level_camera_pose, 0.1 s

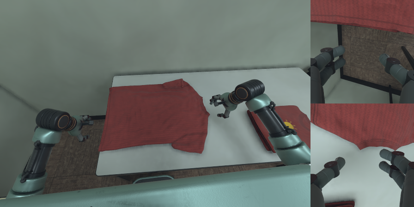R 344 578 377, -6 96 27, -28 -28 92, 58, tips 0 -38 145, 12 37 147, -12 37 147. L -356 605 265, -2 96 27, 9 27 -96, 58, tips 0 38 145, 12 -37 147, -12 -37 146. Base. Head -6 54. Camera 710, 0 81 58, 100 0 0
R586644344494596527472472592058t500500500i500500500m500500500 L411651316498596527509527404058t500500500i500500500m500500500 B500500500 E500500

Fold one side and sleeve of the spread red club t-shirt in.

R580647335496597523481476595052t500505500i500496499m500496500 L415653313498597523509523403050t500495500i500504500m500504500
